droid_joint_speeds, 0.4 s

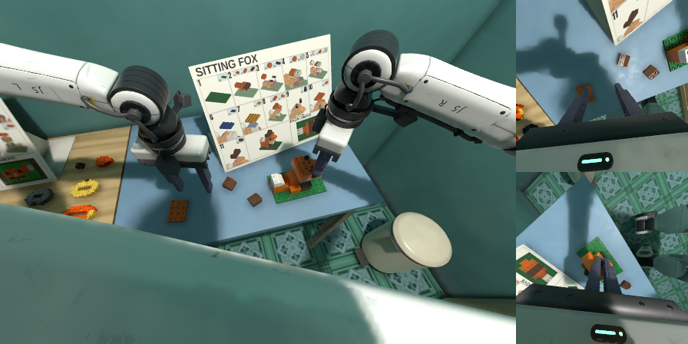R joints 80 26 -79 103 -97 99 3, 430 -80 115, 0 0 -100, -95 31 0, 8. L joints 112 56 -121 132 -90 72 82, 330 220 88, 0 0 -100, 15 -99 0, 64. Torso joints 313. Head 12 57. Camera 138 15 509, 53 11 -84, 21 -98 0

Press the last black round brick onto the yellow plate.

[-0.05, 0.00, -0.04, -0.02, -0.06, -0.05, -0.02, 1.00, 0.00, 0.00, 0.00, -0.01, 0.00, 0.00, -0.01, 0.50, 0.000, 0.00, 0.00]
